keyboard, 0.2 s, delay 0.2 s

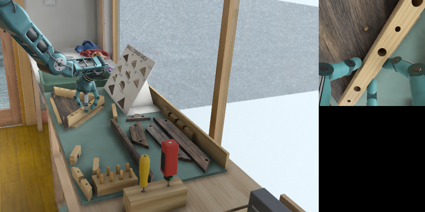R -323 670 1516, -2 100 0, 93 2 -36, 40, tips 0 -30 152, 24 14 151, -24 14 151. Base. Camera 725, 2 39 92, 100 -4 0

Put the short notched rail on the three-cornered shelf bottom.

> d11 r10 s40 k1 e9 j2 z3 thumb 0 -2 0 index 2 1 1 middle -1 1 1
